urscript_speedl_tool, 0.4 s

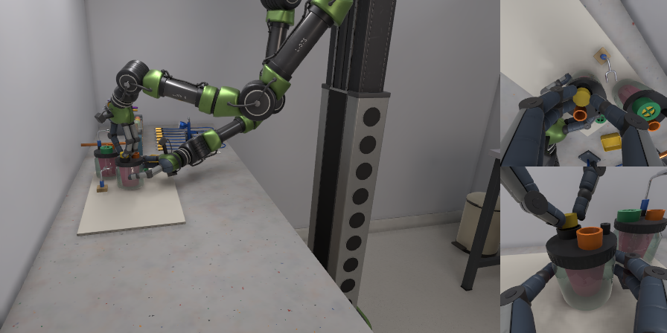R -358 407 1071, -93 18 -32, -33 0 95, 77, tips 0 -46 145, 12 48 146, -12 48 147. L -374 333 1052, 0 100 0, -84 0 54, 18, tips 0 17 145, 12 -18 146, -12 -18 146. Base. Camera 1312, 1 33 94, 100 -3 0

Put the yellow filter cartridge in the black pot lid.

speedl(in_tool([0.000, 0.000, 0.000, 0.00, 0.00, 0.00]), a=5) # right
rq_move(129) # right
set_thumb([0.000, 0.000, 0.000]) # right
set_index([0.000, 0.000, 0.000]) # right
set_middle([0.000, 0.000, 0.000]) # right
speedl(in_tool([0.001, 0.000, 0.006, 0.00, 0.00, 0.00]), a=5) # left
rq_move(248) # left
set_thumb([0.000, 0.000, 0.000]) # left
set_index([0.000, 0.000, 0.000]) # left
set_middle([0.000, 0.000, 0.000]) # left
set_base([0.000, 0.000, 0.000])
